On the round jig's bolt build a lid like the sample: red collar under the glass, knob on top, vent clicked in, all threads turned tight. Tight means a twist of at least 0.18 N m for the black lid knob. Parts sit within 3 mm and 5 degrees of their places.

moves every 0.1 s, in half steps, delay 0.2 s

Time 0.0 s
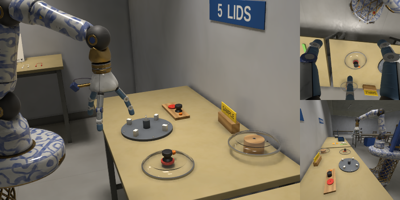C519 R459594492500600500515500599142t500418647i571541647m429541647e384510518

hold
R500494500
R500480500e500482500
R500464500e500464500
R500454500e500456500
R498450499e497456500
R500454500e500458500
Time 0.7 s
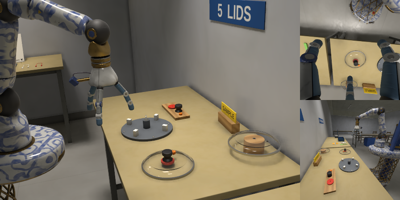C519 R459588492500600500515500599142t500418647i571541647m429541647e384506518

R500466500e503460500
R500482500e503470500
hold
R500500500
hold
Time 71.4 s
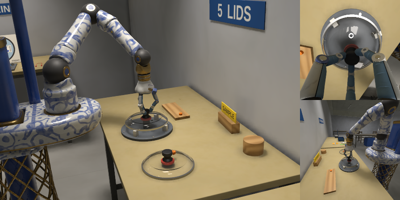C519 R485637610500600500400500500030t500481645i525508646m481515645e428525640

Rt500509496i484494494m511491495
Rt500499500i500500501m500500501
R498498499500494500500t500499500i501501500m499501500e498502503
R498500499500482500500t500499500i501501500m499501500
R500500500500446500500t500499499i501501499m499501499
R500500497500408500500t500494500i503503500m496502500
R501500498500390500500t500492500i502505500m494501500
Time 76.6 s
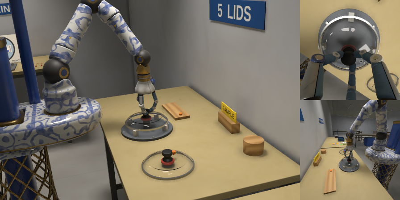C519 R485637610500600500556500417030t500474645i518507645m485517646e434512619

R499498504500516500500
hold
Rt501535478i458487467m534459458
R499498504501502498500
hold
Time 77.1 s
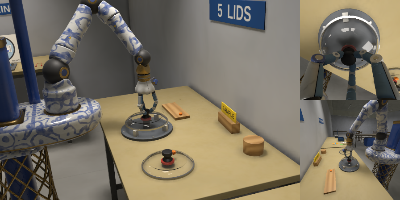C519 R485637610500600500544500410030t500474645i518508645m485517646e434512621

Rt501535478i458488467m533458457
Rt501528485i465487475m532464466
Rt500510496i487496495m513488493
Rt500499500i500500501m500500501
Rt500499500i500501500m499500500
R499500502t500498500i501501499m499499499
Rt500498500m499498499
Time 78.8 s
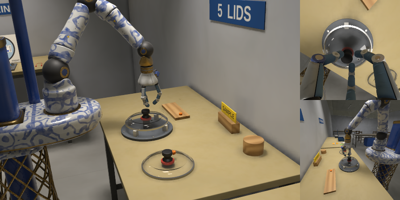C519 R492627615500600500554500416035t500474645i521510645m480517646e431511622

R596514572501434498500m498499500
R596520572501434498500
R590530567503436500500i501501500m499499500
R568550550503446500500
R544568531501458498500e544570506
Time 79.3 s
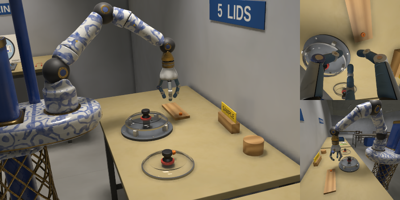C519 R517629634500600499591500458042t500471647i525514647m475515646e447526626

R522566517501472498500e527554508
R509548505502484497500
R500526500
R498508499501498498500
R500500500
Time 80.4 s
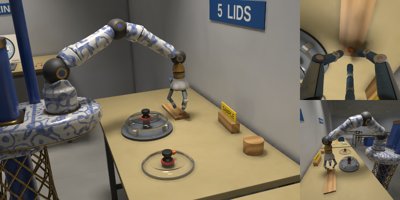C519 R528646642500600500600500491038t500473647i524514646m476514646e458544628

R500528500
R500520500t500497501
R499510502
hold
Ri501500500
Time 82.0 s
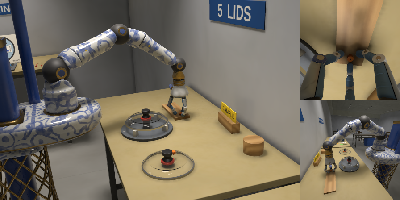C519 R527655643500600500600500492035t500475646i522513646m478513646e460549628

Rt500505500i496498500m504498500
Rt500505500i496498500m504498500
Rt500505500i496498500m504498500
Rt500505500i496498500m504498500
Rt500505500i496498500m504498500
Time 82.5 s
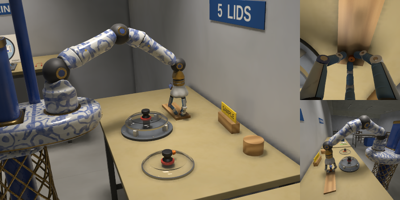C519 R527655643500600500600500491020t500482646i516509646m484509646e460549628

R500502500t500505500i500501500m499500500
Rt500505500i501501500m499501500
Rt500505500
Rt500505500
Rt500505500
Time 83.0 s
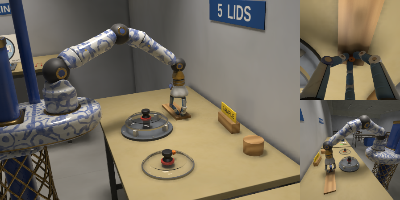C519 R527655643500600500600500491015t500489647i516509647m484509647e460549629

R500500500t500501499i498499499m502499499
R501492498t500502498i493496497m507496497
R501480498t500505496i490494495m510494495
R498464499
R498446499i491496496
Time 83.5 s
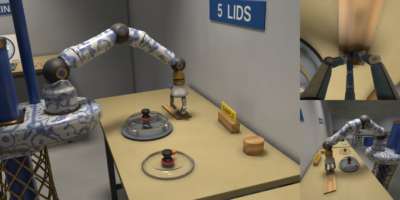C519 R528654643500600500600500491011t500493646i515508646m485508646e460548628

R495420494
R487402485m509496496
R463410456t500505497i490496495
R439434425t500506497m510496495e450410474
R424464406e450418467
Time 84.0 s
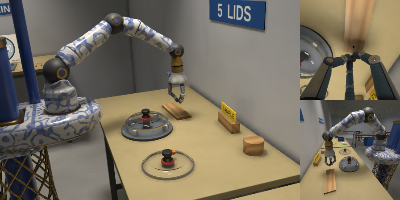C519 R525635640501600500600499492010t500494645i515507646m486507646e455537626

R417488398e456430459
R415500394e461438455
R415502394
R419508402
R428516414
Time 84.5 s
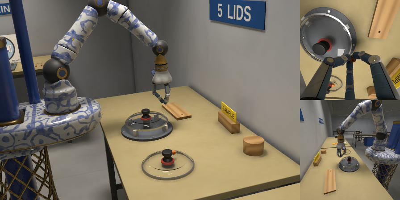C519 R504628614501600501600499492009t500494645i514507646m486507646e442515616

R454528442
R476534469
R491524488
hold
hold
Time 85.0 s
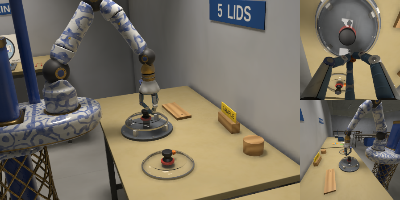C519 R491634598501600500600499492009t500494645i514507646m486507646e439509607

hold
R493514502498500493500
R485526503495500486500
R488526503496500489500
R496520499
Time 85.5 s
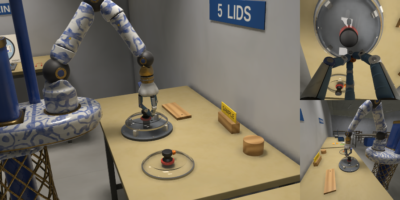C519 R490637598504600499600496492009t500494645i514507646m486507646e440509607

R500518500
R500516500
hold
hold
hold
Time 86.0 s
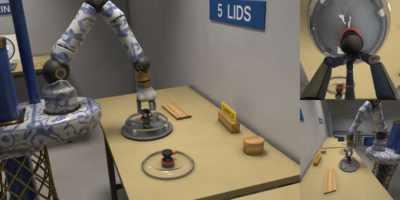C519 R489642599507600498599493492009t500494645i514507645m486507646e442511608

R500502500t500503499i492497497m508497497
Rt500501499i497499499m503499499
Rt500499500i501500500m499500500
Rt500499500i501501500m499501500
Rt500498500i502501500m499501500
Rt500497500m498501500
Rt500496500i503502500m498502500
Rt500496500i503502500m498502499
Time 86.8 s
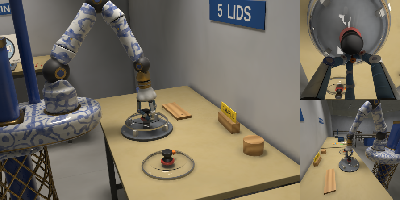C519 R489642599507600498599493492012t500493645i516508646m484508646e442511608

Rm499501500
Rt500497501i503502501
R501498498m501499500
R508488499502500507500m503498500
R514480501505500514500t500500501i500500501m503498500
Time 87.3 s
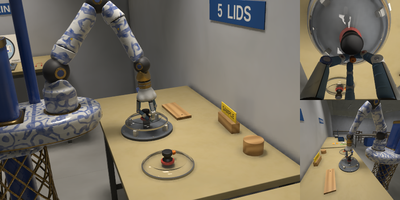C519 R489642599507600498599493492019t500489644i519510645m482510646e442511608

R510484500504500511500t500495501i498499500m502499500
Ri497499500
Rt500495501i497499500m500501501
hold
Rt500502500m501500500
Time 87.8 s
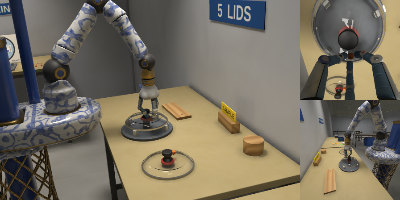C519 R491639599500600500600500492020t500484646i518510646m485508646e443511607

Rt500505500i496498500m504498500
hold
Rt500504500i496498500m504498500
Rt500505500i496498500m504497500
Ri496498500m504497500
Rt500505500i496498500m504497500
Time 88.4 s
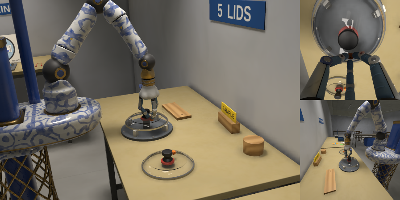C519 R491639599500600500600500492012t500488646i513508646m488507647e443511607

Rt500505500i496498500m501500500
Ri496497500m500500499
Rt500503499i496497498m506497497
Rt500514491i482489487m521488486
R500508500t500525481i469482471m534481471
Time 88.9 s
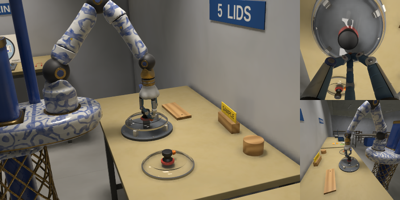C519 R491639599500600500600500492003t500494647i509505647m490506647e443511607

R500516500t500531474i462478460m540477459
R500524500t500533472i461477456m542476455
R500532500t500534470i459477453m543475451
R500532500500500503500
R500528500
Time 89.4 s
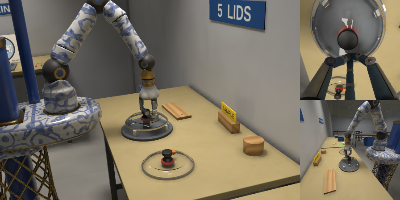C519 R491640599501600500600499492002t500494646i509505647m490506647e443511607

R500514500m543475452
R499500502
R497498500
hold
hold
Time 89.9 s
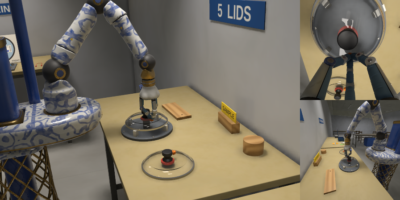C519 R491640599500600500600500492002t500494646i509505647m490505647e443511607

R500498500
Rt500534471i460477454
Rt500525480i468482468m534480467
Rt500504494i489494490m513493489
Rt500487500i507504499m494504499
Rt500483503i510507501m491507500
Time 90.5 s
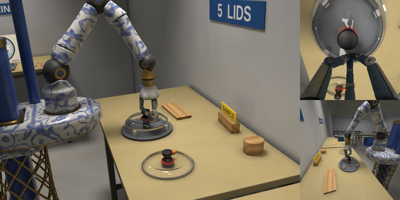C519 R491640598500600500600500492000t500496644i509504646m490504647e443511607

Rm489507502
Rm494504501
Rm498501500
hold
R500512500
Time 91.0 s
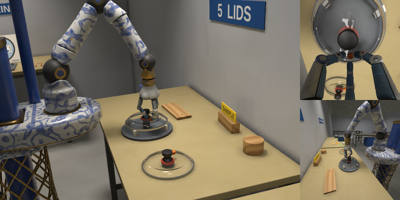C519 R491639599500600500600500492026t500479647i518510647m482511646e443511607

R500524500
R500518500
hold
hold
Rt500504500i496498500m503498500
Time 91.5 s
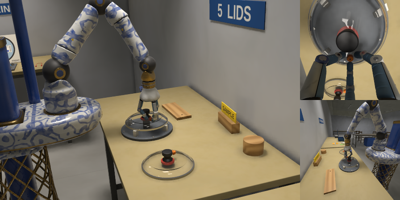C519 R491642599500600501600500492026t500479646i518510646m482511646e445513607

hold
Rt500504500i496498500m503498500
Rt500504500i497498500m503498500
Rt500504501i497498501m503498501
Rt500504501i497498501m503498501
Rt500499500i501500500m504497500
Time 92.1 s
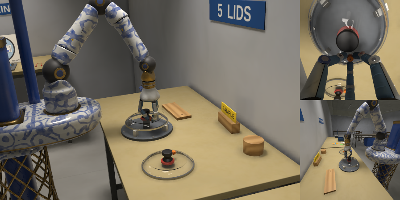C519 R491642599500600500600500492016t500485646i513508646m485509646e445513607

Rt500503498i497498498m503497498
Rt500506497i493496496m507495496
Rt500510496i488494494m510494495
R499504502m510493494
R500498500
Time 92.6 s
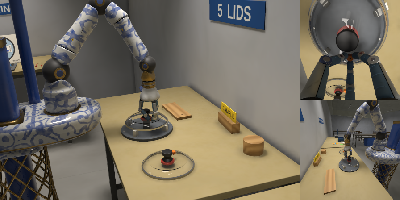C519 R491642598500600500600500492013t500487646i512507646m487509646e445513607

R500496500
hold
hold
R500494500
R500492500
hold
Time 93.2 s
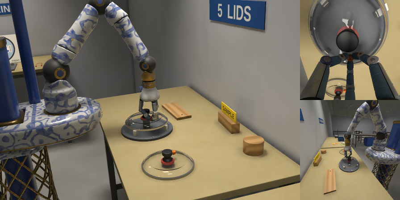C519 R491642599500600500600500492012t500487646i512507646m487508646e445513607

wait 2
R498500499t500504498i495497497m505497498
R498504499t500501500i499500500m500500501
R500504500t500499500i501500500m499500500
R500500500t500498500i501501500m499500499
R500486500t500498499i502501499m498501499
